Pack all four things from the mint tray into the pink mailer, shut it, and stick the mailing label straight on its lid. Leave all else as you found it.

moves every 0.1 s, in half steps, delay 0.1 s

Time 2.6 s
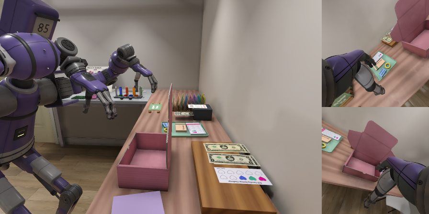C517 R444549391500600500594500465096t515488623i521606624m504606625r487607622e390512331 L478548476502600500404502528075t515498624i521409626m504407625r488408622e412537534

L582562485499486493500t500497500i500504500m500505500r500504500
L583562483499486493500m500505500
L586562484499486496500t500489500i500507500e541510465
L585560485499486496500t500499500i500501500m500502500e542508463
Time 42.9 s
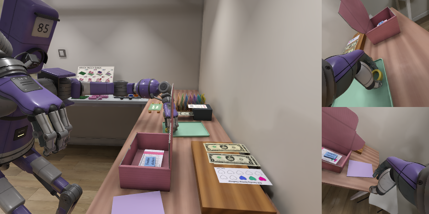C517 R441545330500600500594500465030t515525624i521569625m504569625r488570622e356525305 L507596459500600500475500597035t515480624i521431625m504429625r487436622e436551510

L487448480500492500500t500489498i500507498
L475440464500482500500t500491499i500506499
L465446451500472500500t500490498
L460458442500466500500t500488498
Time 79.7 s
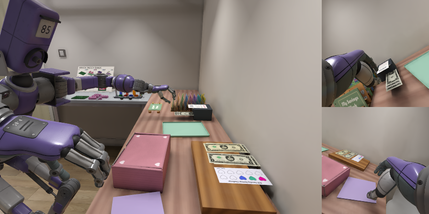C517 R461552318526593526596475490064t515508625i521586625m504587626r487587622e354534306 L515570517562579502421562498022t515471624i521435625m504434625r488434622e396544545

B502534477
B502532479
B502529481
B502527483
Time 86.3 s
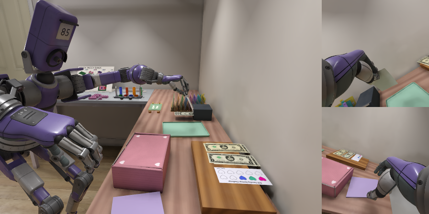C517 R455552327529593522595476479064t515508625i521586625m504587626r487587622e347534329 L527550471560580493421561507000t515460624i521449626m504448625r488452621e440534541

L460496422501500504500e526486452
L460498419e527486446
L460498419501502504500e524488443
L466500423e523490442
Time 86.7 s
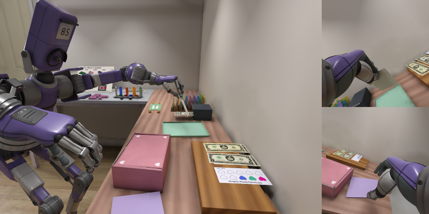C517 R455552327529593522595475479064t515508625i521586625m504587626r487587622e347534329 L518549453558581493419558507000t515460624i521449626m504448625r488452621e445531530

L467500425498500504500t502490497r500499500e522490440
L468502426e518488435
L468502426500500503500
L468502423501500504500
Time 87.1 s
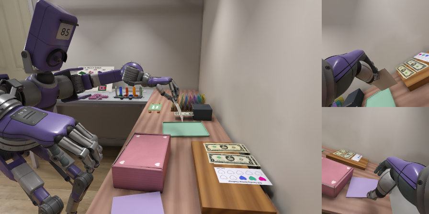C517 R455552327529593522595475479064t515508625i521586625m504587626r487587622e347534329 L511549437556583492418556507000t515460624i521450626m504448625r488451621e450528517

L471504426
L470502425501500502500e508490428
L470502425500500503500e502488428
L470502425500502503500e498492426
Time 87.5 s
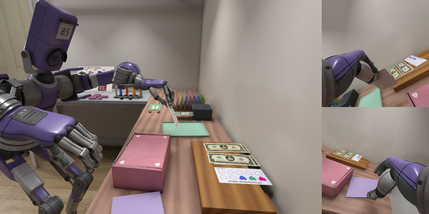C517 R455552327529593522595475479064t515508625i521586625m504587626r487587622e347534329 L504550420554584493416554507000t515460624i521450626m504448625r488451621e452527501

L470502425500502503500e496494430
L470502425500500503500
L471502426
L470504425500500503500
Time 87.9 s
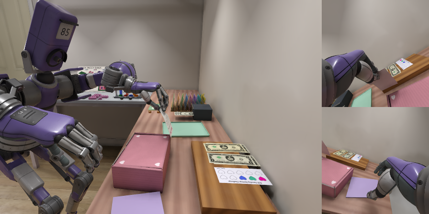C517 R455552327529593522595475479064t515508625i521586625m504587626r487587622e347534329 L497551403552585493415552507000t515460624i521450626m504448625r488451621e451526485

L470502429e480498432
L476502443501502502500e481496446
L485500461e486500463
L492500476e490500475
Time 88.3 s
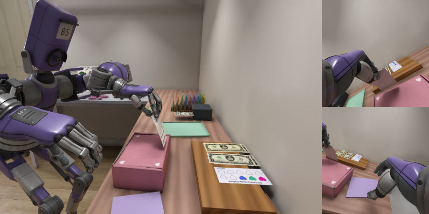C517 R455552327529593522595475479064t515508625i521586625m504587626r487587622e347534329 L491551388550586493414550508000t515460624i521450626m504448625r488451621e447526470

L495500486
hold
L500502500498500501500
hold
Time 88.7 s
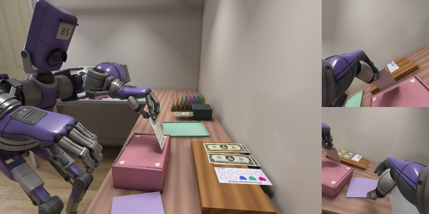C517 R455552327529593522595475479064t515508625i521586625m504587626r487587622e347534329 L490551385550586493414550508000t515460624i521450626m504448625r488451621e446526466

hold
L499510498500498500500
L496520498t503489496i500507497
L489524499500498500500
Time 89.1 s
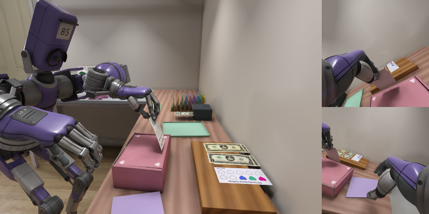C517 R455552327529593522595475479064t515508625i521586625m504587626r487587622e347534329 L490552385549587493414550507000t515460624i521450626m504448625r488451621e446526466

L483522501497498500500
L480520503
L476518506500498500500
L475522504
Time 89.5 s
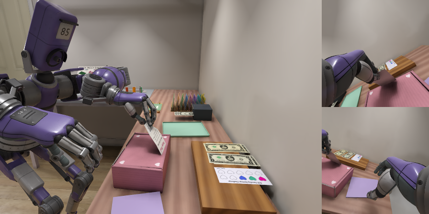C517 R455552327529593522595475479064t515508625i521586625m504587626r487587622e347534329 L486557385550586492414550506000t515461624i521451625m504448625r488451621e447529466

L474526502
L475528504e500506497
L477530503
L480530503
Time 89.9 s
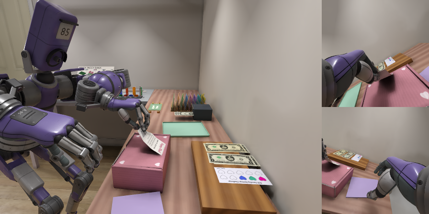C517 R455552327529593522595475479064t515508625i521586625m504587626r487587622e347534329 L480563386550586493414550505000t515461624i521451625m504448625r488451621e447532465

L481530502
L487530503
L488530501i499505498
L491528502
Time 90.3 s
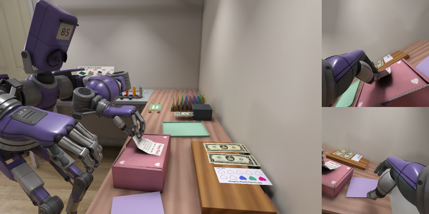C517 R455552327529593522595475479064t515508625i521586625m504587626r487587622e347534329 L477569386550586493414550505000t515461624i521451625m504448625r488451621e447535465

L496522501t502491497i499503499m500502499
L497510500t501497499i500501500m500501500
Lt500501500i501500500m500499500
Lt500502500i500499500r500499500
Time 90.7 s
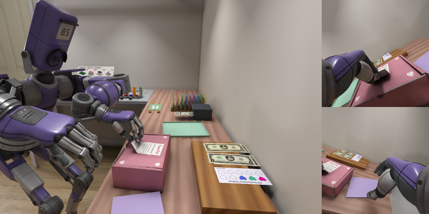C517 R455552327529593522595475479064t515508625i521586625m504587626r487587622e347534329 L475573386550586493414550505000t515460624i521450626m504447626r488450621e447537464

Lt500503500i500499500m500498499r500498500
Lt500504500i500497501m500497500r500497500
Lt500507500i500496499m500494500r500492500
L500504500t500511501i500485500m500493501r500492500
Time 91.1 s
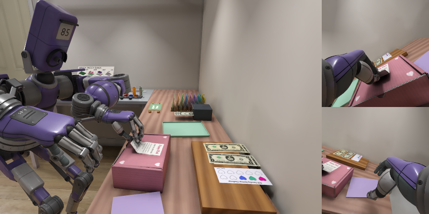C517 R455552327529593522595475479064t515508625i521586625m504587626r487587622e347534329 L475573386550586493414550505001t515462624i521449626m504444625r488448621e447537464

Lt501511501i500486500m500495500r500492501
Lt501508500i500492500
Lr500497501
Li500502500
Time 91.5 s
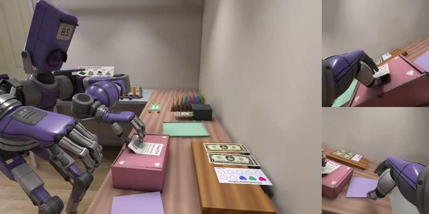C517 R455552327529593522595475479064t515508625i521586625m504587626r487587622e347534329 L475574386550586493414550505021t515474624i521436626m504438625r488439621e447537464

Lt501500500
Lt501498500
Lt501497501
Lt501497501
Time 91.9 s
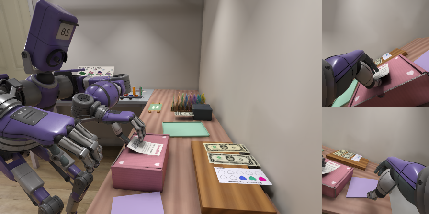C517 R455552327529593522595475479064t515508625i521586625m504587626r487587622e347534329 L475574386550586493414550505021t515474624i521438626m504438625r488438622e447537465

Lt501497500
L502502499502502506500
L502502499503504518500t500498500e502492506
L503502498505504526500t500499500
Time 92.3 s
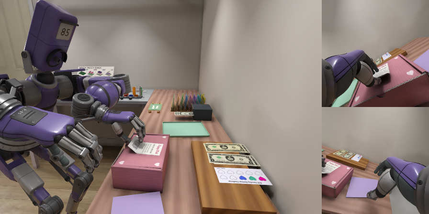C517 R455552327529593522595475479064t515508625i521586625m504587626r487587622e347534329 L475574386546588493412547507018t515471624i521438626m504438625r488438622e447537465

L505502496507506532500t500499500
L504506495509506534500
L504506495507506535500
L502506496507506535500
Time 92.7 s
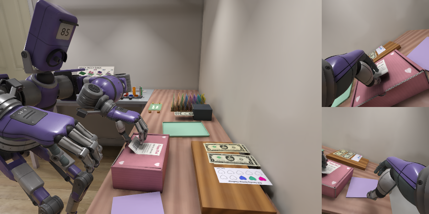C517 R455552327529593522595475479064t515508625i521586625m504587626r487587622e347534329 L475575386527596496404527511017t515470624i521438626m504438625r488438622e448536466

L503510498504504535500
L503512500503500530500e497500490
L503512500505500526500t501501500i500499500m500499500r500498500
L500508500503500518500t500502500i500498500m500497501r500497500
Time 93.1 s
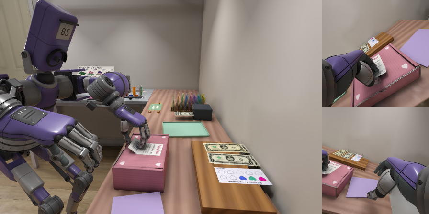C517 R455552327529593522595475479064t515508625i521586625m504587626r487587622e347534329 L475577385501600500401502514018t515471624i521438626m504438625r488438622e447537465

L496510501502500509500m499498501r500498500
L494510502t500505500i500495500m499494501r500496500
L494508502t500503500i500497500m499497501r500499500
L494508502t500508499i500491500m500492500r500495500
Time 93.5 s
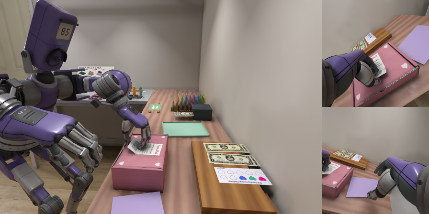C517 R455552327529593522595475479064t515508625i521586625m504587626r487587622e347534329 L474577385493600501401493515021t515472624i521437625m504436625r488435622e447537464

L494508502t500501500i500493501m500495501r500499500
L494508502t500504500i500489501m500491501r500495500
L494508502t500500501i500490501
L494508502t500503500i500487500m501490500r500494500
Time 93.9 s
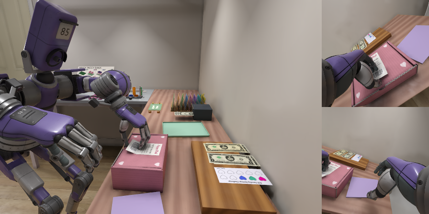C517 R455552327529593522595475479064t515508625i521586625m504587626r487587622e347534329 L473577386493600501401493515032t515477624i521432625m504430625r488431622e447537464

L496508501t500499500i500490501m501493501r500498500
L497508502t500505499i500487500m501490500r500495500
L496508501t500503500i500492501m500495501r500498500
L497508502t500506500i500489500m500492500r500494500
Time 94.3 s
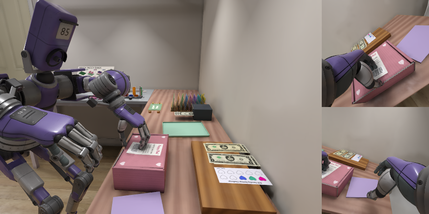C517 R455552327529593522595475479064t515508625i521586625m504587626r487587622e347534329 L471577386494600501401493515042t515479624i521423625m504421625r488426622e447537464

L497508502i500491500
L497508502t500503500m500496500
Li500496500m500500501
Li500499500m500503501
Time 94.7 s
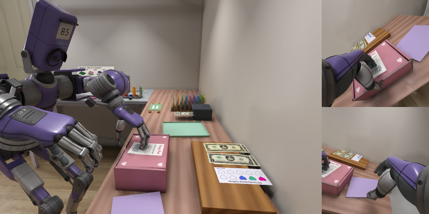C517 R455552327529593522595475479064t515508625i521586625m504587626r487587622e347534329 L470577386494600501401494515056t515485624i521414625m504413625r488420622e447537465

Li500500501m500504501
Li500502501m500505501
Li500503501m500506501
Li500504500m500507500
Li500504500m499507500
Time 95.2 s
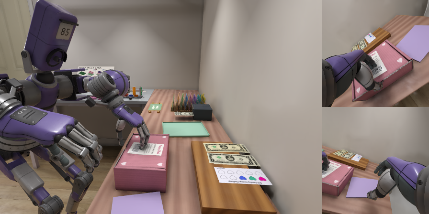C517 R455552327529593522595475479064t515508625i521586625m504587626r487587622e347534329 L470577386494600501401494515054t515485624i521416626m504417626r488420622e447537465

Li500504500
Lm499505500
Li501502500
L499502498501496502500
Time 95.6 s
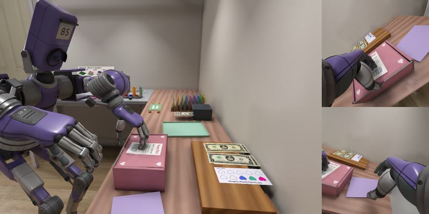C517 R455552327529593522595475479064t515508625i521586625m504587626r487587622e347534329 L470577386494600501401494515049t515485624i521420626m503423626r488420622e447537465

L496492495501492502500m500499499
L488486494500490500500i500502499m501497499
L478484497500492500500i500501500m501497500
L476496501i500499500
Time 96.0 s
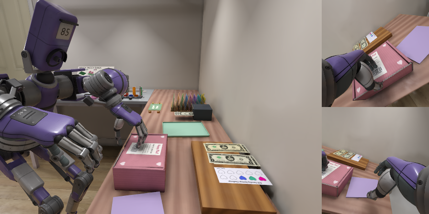C517 R455552327529593522595475479064t515508625i521586625m504587626r487587622e347534329 L468575385493600501401493509049t515485624i521422625m504422625r488420622e446536463

L481508502
L488516501
L496516501
L503502500
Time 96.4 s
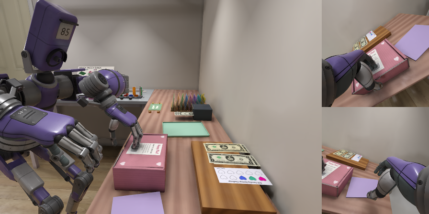C517 R455552327529593522595475479064t515508625i521586625m504587626r487587622e347534329 L465577385493600501401493509050t515485624i522421625m504421625r488420622e446537462

L510482500
L533478497e497480500
L559486495
L574494494
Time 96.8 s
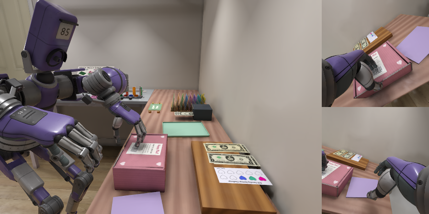C517 R455552327529593522595475479064t515508625i521586625m504587626r487587622e347534329 L470574385493600501401493509050t515486624i522421625m504421625r488420622e446535462

L574500494
L558504493e491494482
L536512495e493488491
L522516498
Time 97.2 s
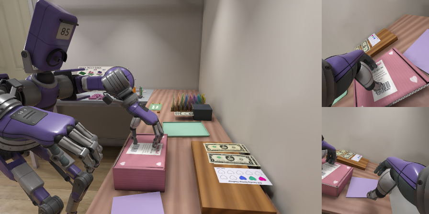C517 R455552327529593522595475479064t515508625i521586625m504587626r487587622e347533329 L484574384493600501401493509050t515486624i522421625m504421625r488420622e443533458

L510522500
L503518500
L500510500
Li499499500
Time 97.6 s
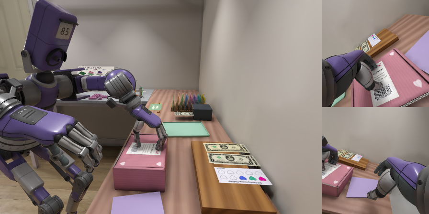C517 R455552327529593522595475479064t515508625i521586625m504587626r487587622e347533329 L486576384494600500401494509049t515486624i521421625m504421625r488420622e444534458

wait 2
L500498500i500498501m500498500
L500480503
L498458507
L494446515499498498500
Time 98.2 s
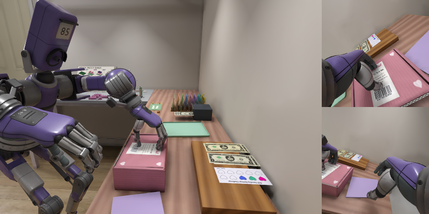C517 R455552327529593522595475479064t515508625i521586625m504587626r487587622e347533329 L486575384493600501401493509050t515486624i521420626m504420625r488420622e443533458

L486446531495498494500i500501499m500501500
L478448547491498492500e528474572
L472452565488496491500e530474591
L466458580486496488500
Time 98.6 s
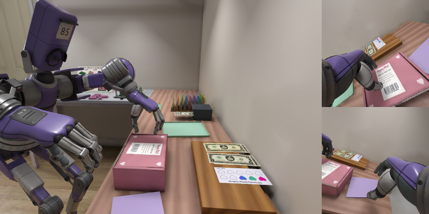C517 R455552327529593523595475479064t515508625i521586625m504587626r487587622e347534329 L483563390498600497400498508050t515486624i521421625m504420625r488420622e447528467

L465460585486496485500
L463462587487496487500
L463462582486496488500
L466466577486496488500
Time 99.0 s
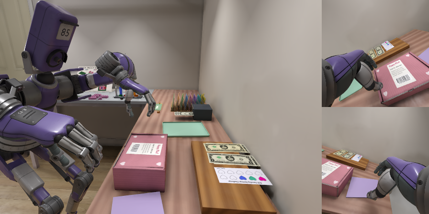C517 R455552327529593523595475479064t515508625i521586625m504587626r487587622e347534329 L476554407508599486400509504050t515485624i521421625m504421625r488420622e452525489

L474474561490496490500
L482484542495496494500e495488539
L489492521e497492522
L496496511500500500500e499498511
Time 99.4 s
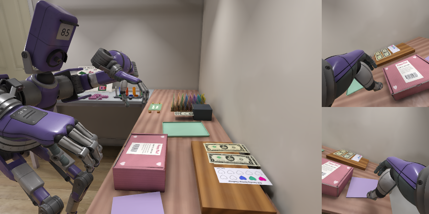C517 R455552327529593523595475479064t515508625i521586625m504587626r487587622e347533329 L470548421517596478402518500050t515485624i521421625m504421625r488420622e451523504

hold
L501498502
hold
hold
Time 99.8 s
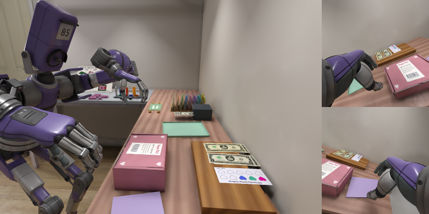C517 R455552327529593522595475479064t515508625i521586625m504587626r487587622e347534329 L470547421517596478402517500050t515485624i521421625m504421625r488420622e451523504

hold
hold
hold
hold
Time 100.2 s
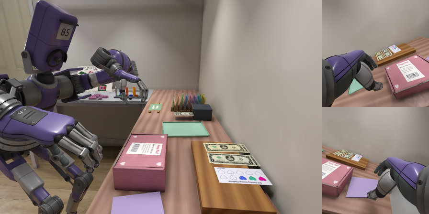C517 R455552327529593522595475479064t515508625i521586625m504587626r487587622e347534329 L470547421517596478402517500050t515485624i521421625m504421625r488420622e451523504

hold
hold
hold
